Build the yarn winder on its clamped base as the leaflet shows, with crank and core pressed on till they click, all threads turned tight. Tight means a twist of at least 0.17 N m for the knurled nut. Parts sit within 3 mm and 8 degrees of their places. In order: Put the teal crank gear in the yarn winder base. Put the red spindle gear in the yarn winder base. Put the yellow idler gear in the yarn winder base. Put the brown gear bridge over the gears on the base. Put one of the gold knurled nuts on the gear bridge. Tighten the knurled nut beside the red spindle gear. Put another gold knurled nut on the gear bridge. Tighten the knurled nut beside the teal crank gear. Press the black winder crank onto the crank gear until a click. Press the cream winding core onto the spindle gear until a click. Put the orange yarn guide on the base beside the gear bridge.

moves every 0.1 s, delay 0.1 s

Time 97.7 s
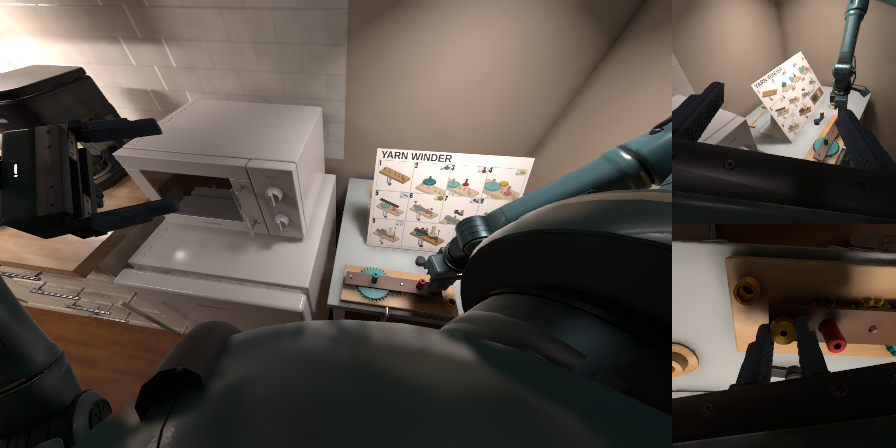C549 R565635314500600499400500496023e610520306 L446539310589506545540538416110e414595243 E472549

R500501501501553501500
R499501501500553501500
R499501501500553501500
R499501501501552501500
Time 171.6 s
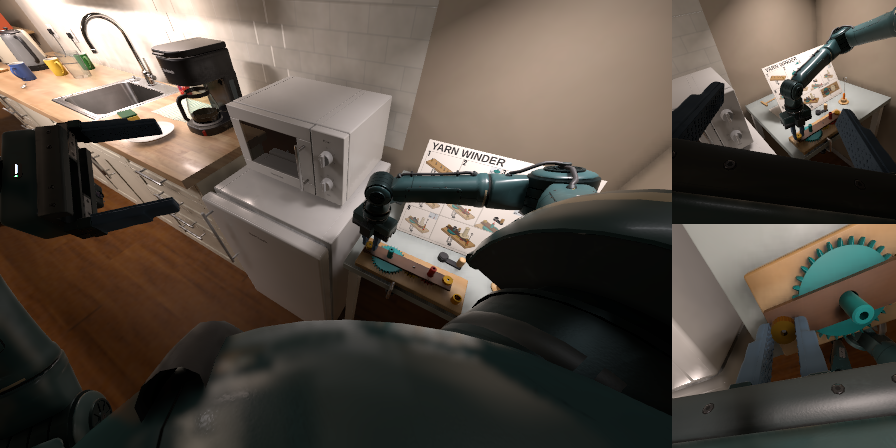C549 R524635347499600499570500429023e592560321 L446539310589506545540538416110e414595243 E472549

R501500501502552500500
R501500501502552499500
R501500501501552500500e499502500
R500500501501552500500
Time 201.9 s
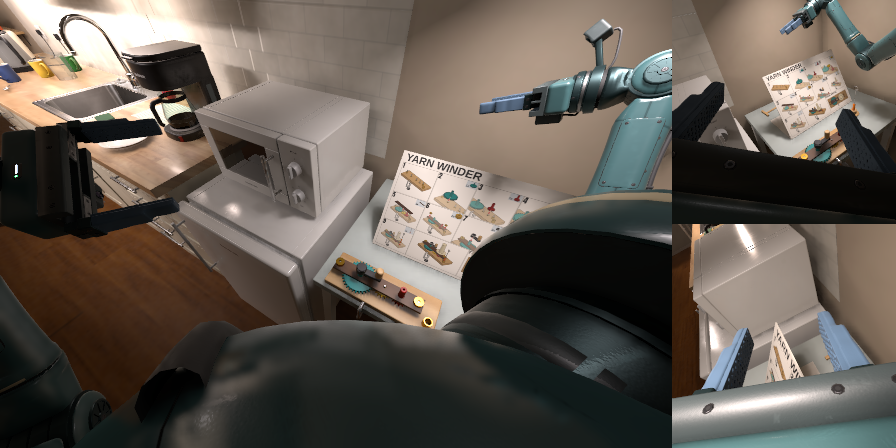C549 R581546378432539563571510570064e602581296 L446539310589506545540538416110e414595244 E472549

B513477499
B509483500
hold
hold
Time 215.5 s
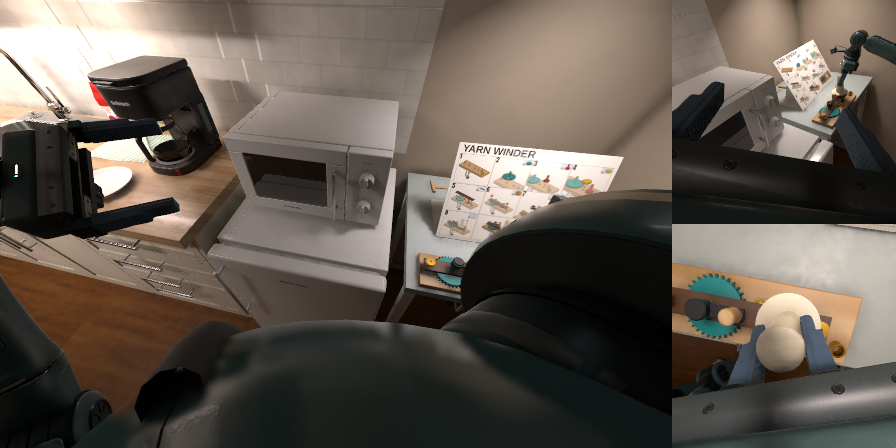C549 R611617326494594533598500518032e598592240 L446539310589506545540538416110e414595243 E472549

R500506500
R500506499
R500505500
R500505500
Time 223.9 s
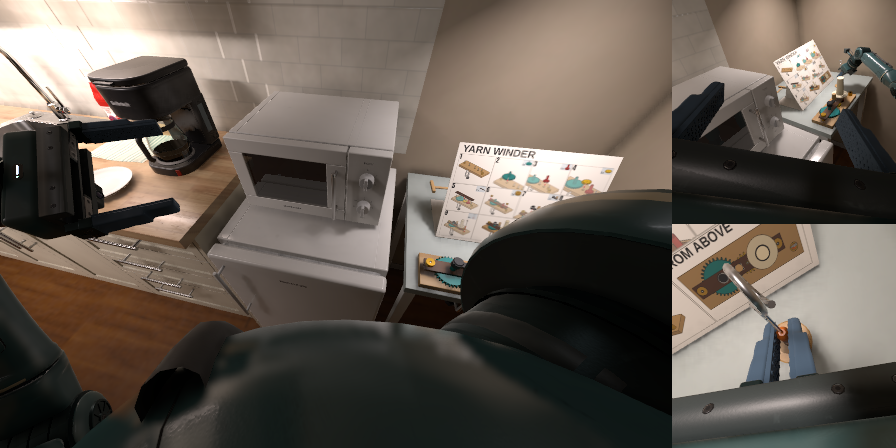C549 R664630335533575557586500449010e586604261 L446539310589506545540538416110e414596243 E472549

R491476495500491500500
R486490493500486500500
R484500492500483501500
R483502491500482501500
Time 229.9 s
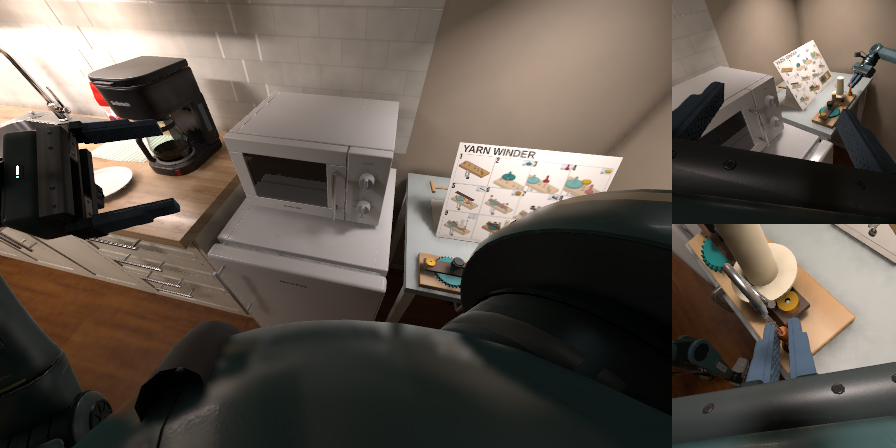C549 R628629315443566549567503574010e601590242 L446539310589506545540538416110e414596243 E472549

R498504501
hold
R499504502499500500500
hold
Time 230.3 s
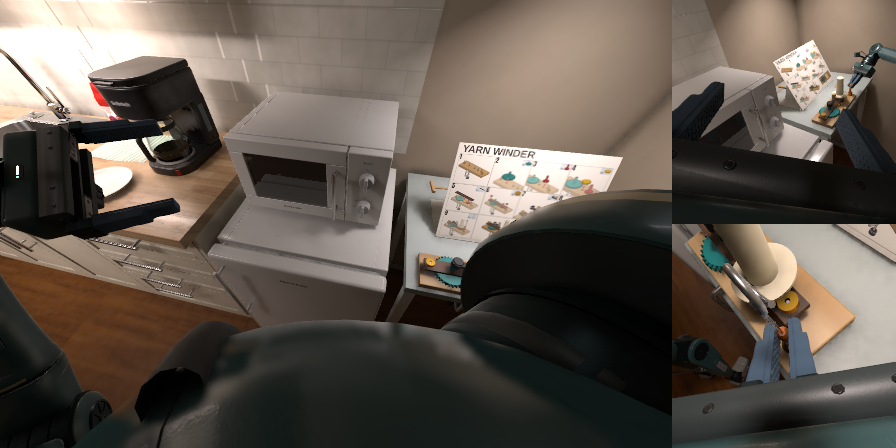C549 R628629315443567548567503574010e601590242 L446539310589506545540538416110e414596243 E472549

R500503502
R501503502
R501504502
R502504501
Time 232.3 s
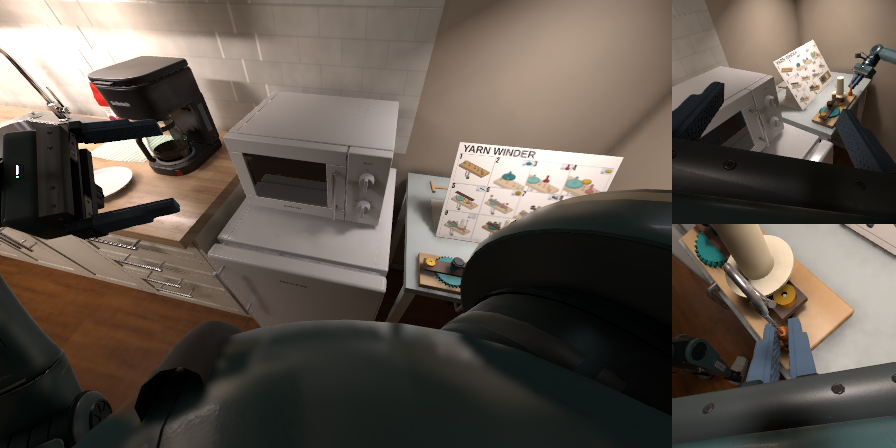C549 R629631314445568549569503573010e600591241 L446539310589506545540538416110e414596243 E472549

hold
R500502500500500500500
R500503500
R500503500500501499500
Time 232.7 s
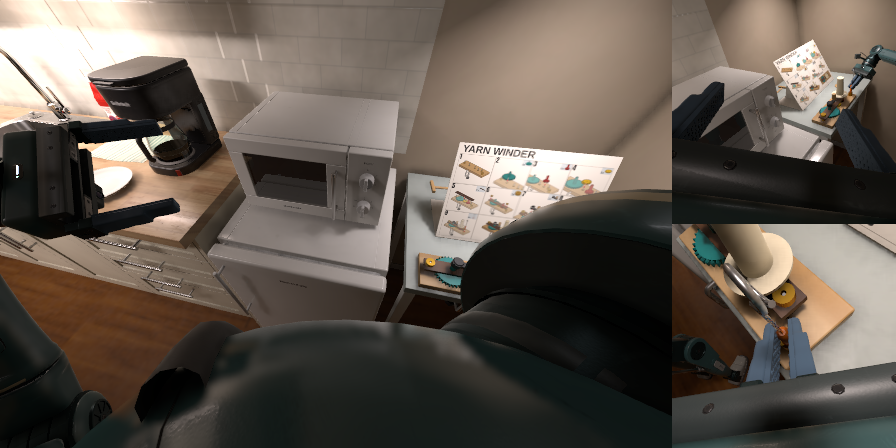C549 R629631314445568549569503573010e600591241 L446539310589506545540538416110e414596243 E472549

R500503500
R500503500
R500503500
R500504500
hold
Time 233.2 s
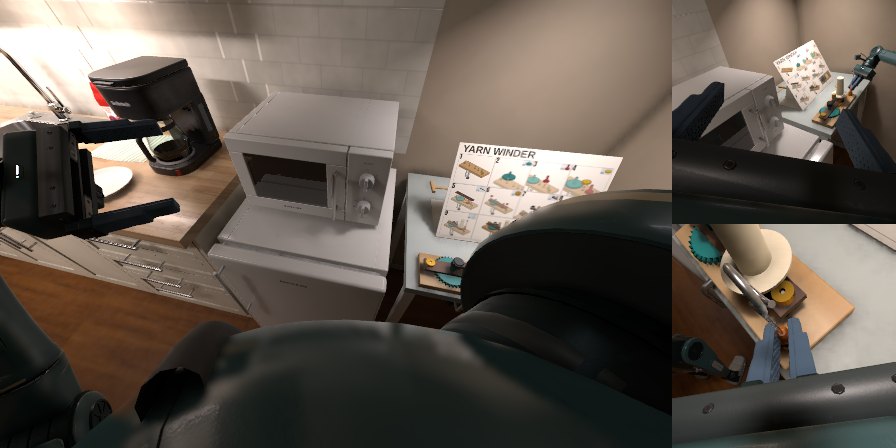C549 R629632314446568550569502572010e600591241 L446539310589506545540538416110e414596243 E472549

R500505500
hold
hold
R500504500499500500500
hold
R501501500500500500500
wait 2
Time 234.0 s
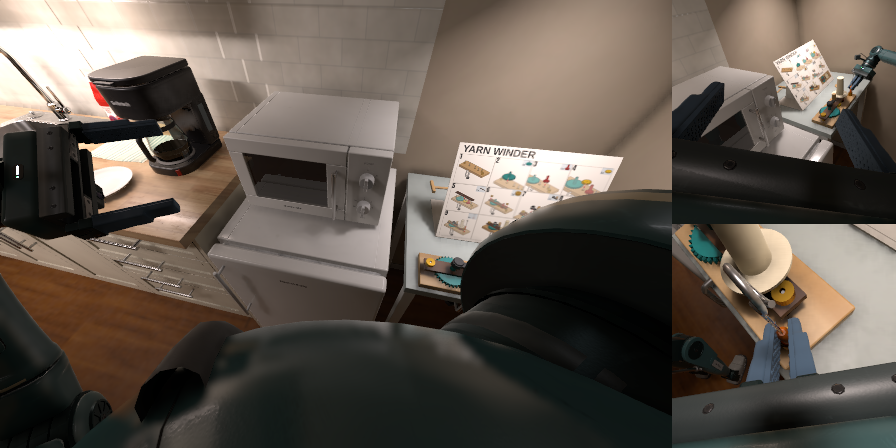C549 R629632314446568549569502573010e600591241 L446539310589506545540538416110e414596243 E472549

hold
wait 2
R500501501499502498500
R500501501498505496500
R500501501497506494500
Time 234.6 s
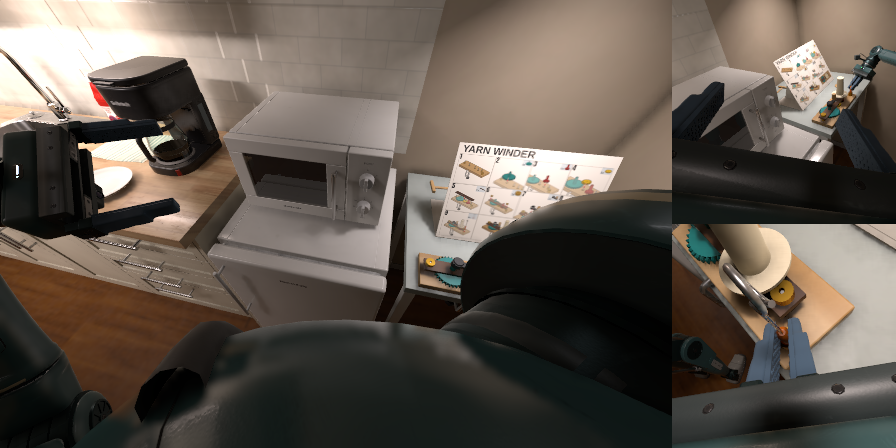C549 R629632314448570549570502571010e599591241 L446539310589506545540538416110e414596243 E472549

R500501501496507494500
R500503501497505496500
R500505501499502498500
R500506501
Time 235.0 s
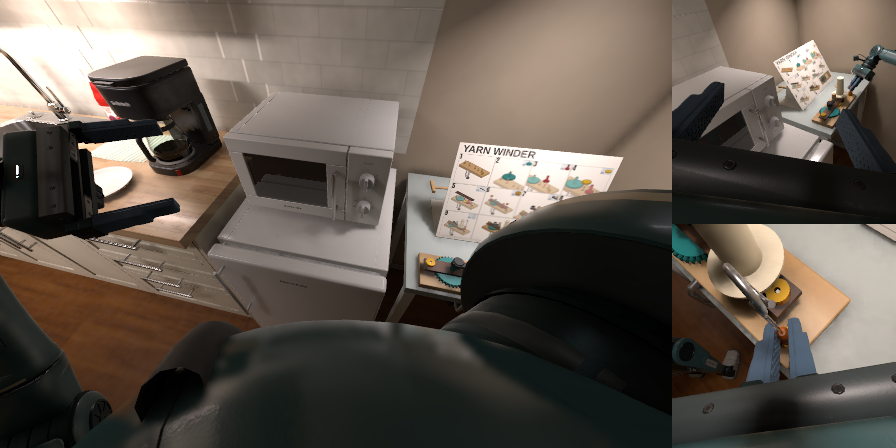C549 R629633315457575550576500565010e597592237 L446539310589506545540538416110e414596243 E472549

R500500500
hold
hold
hold
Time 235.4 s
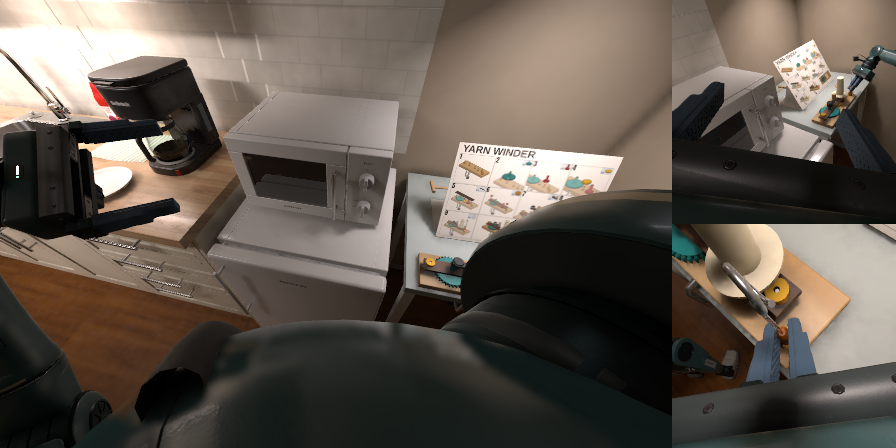C549 R629634315458575550576499565010e596592237 L446539310589506545540538416110e414596243 E472549

hold
hold
R500500500500500500524
hold
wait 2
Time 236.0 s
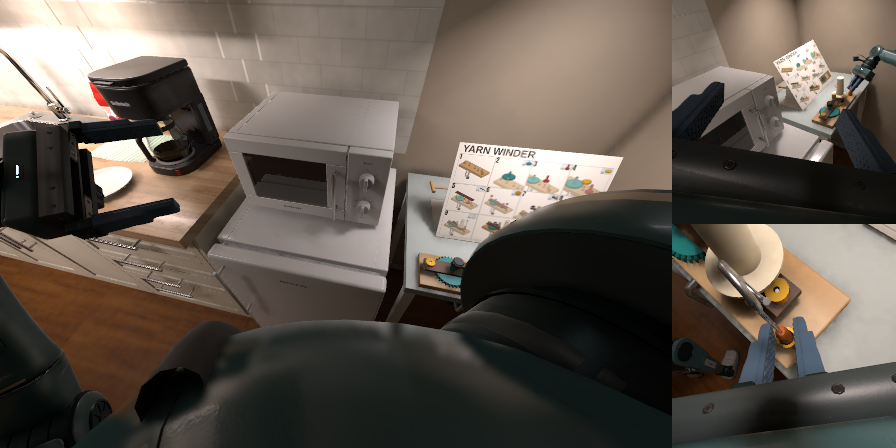C549 R629634315458575550576499565024e596593237 L446539310589506545540538416110e414596243 E472549

hold
hold
R505492495
R510483489
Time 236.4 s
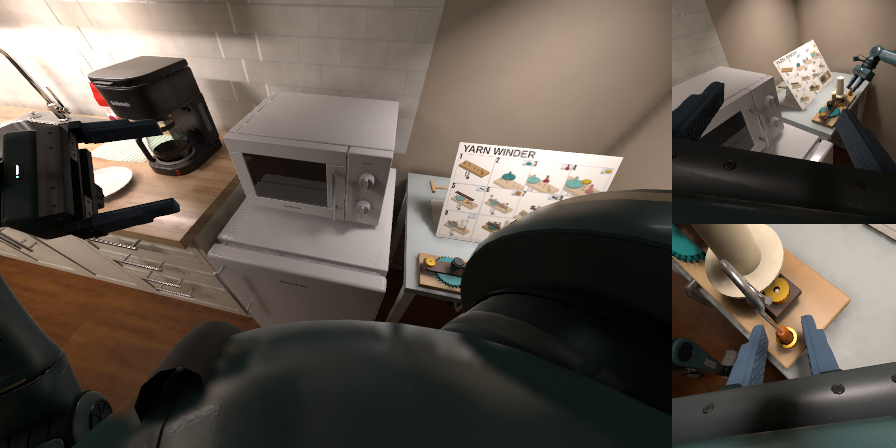C549 R629634315458575550576499565034e596593237 L446539310589506545540538416110e414596243 E472549

R514475484
R518471481
R526473483500501499500
R534478486500502498500
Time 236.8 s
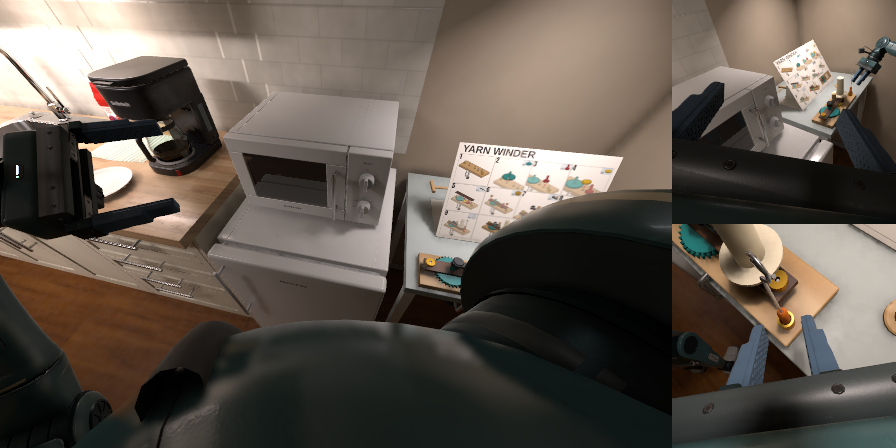C549 R634624308458576550576499565034e600588234 L446539310589506545540538416110e414596243 E472549

R542482490501503497500
R545486494501504496500
R536490496500503496500
R524494498500502497500
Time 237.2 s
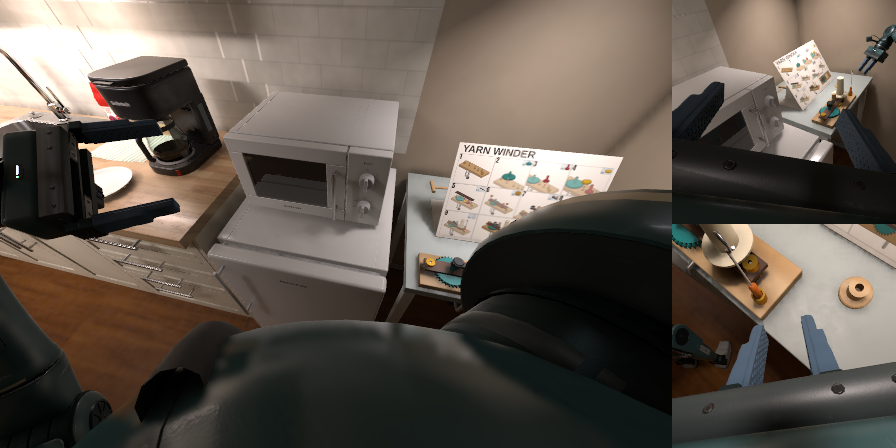C549 R651615304463577553578495562034e608580236 L446539310589506545540538416110e414596243 E472549

R513497499
R504499500500501499500
hold
hold
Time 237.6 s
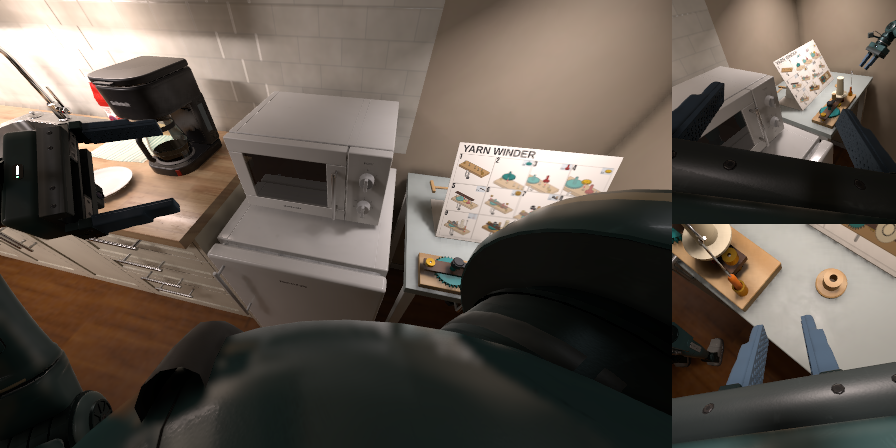C549 R658613303466577553580493560034e611577239 L446539310589506545540538416110e414596243 E472549

hold
hold
hold
hold
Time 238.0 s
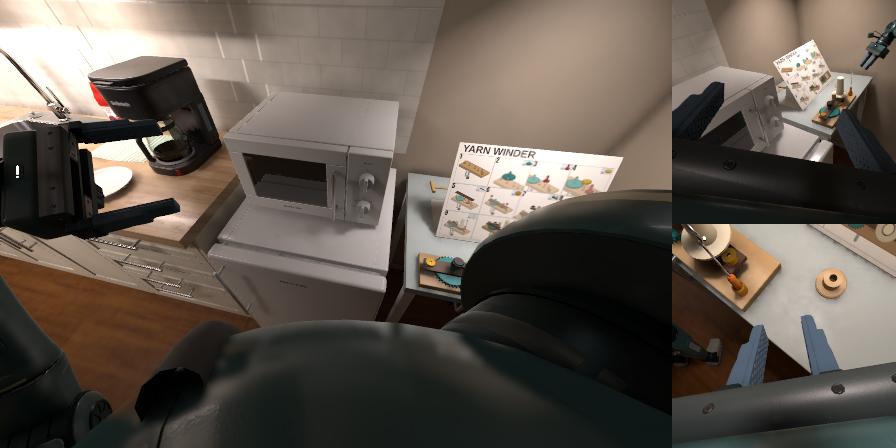C549 R658614303466578553580493560034e611577238 L446539310589506545540538416110e414596243 E472549

hold
hold
hold
hold
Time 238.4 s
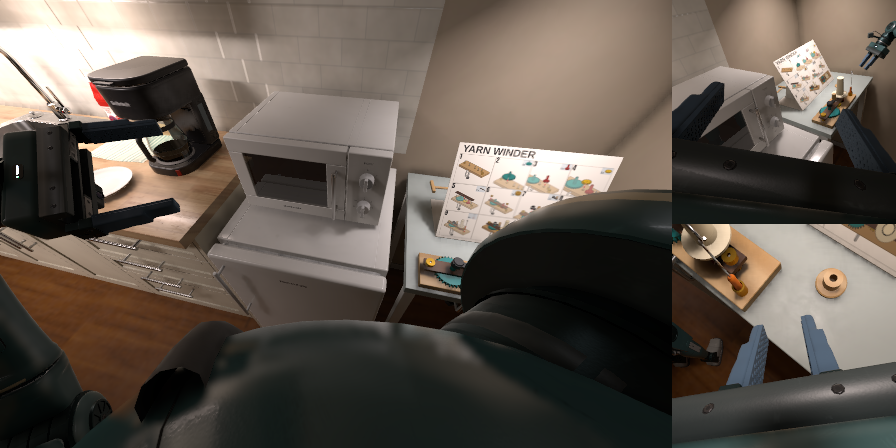C549 R658614303466578553580493560034e611577238 L446539310589506545540538416110e414596243 E472549

done
